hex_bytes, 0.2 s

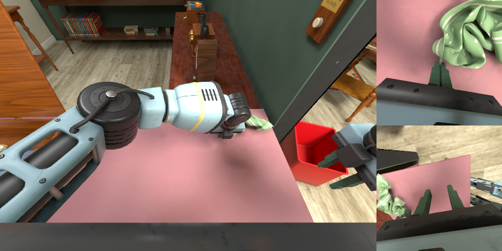R 328 346 129, -1 100 0, 4 0 -100, 38. L 131 511 353, 0 97 26, 100 -1 2, 2. Base. Head 0 52. Camera 534, 0 79 62, 100 0 0

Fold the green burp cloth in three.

7D77E2804800800800A6F8137B86838007B78B0FFC800800800800800
